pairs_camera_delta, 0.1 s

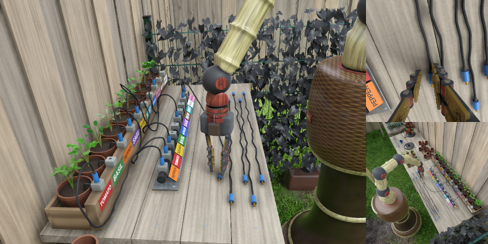R 109 139 919, 6 92 39, 94 8 -32, 22. Base. Camera 579, -7 -89 -45

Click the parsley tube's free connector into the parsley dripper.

position x=+0 y=+8 z=+4 rotation rx=+0.0 ry=+0.2 rz=+0.6 grip=-1 | base forward=+0 left=+0 turn_left=+0.0
